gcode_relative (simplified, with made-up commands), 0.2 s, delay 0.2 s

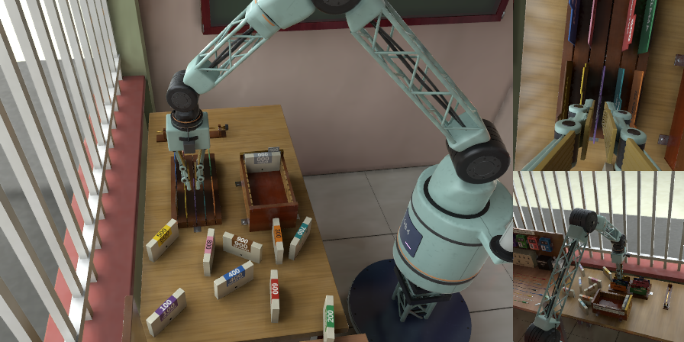R 832 -163 129, 1 0 -100, -100 0 -1, 14. Base. Camera 798 876 1156, -12 -71 -69, -99 14 2

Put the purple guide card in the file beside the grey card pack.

G91 G1 X0.1 Y-0.2 Z-5.1
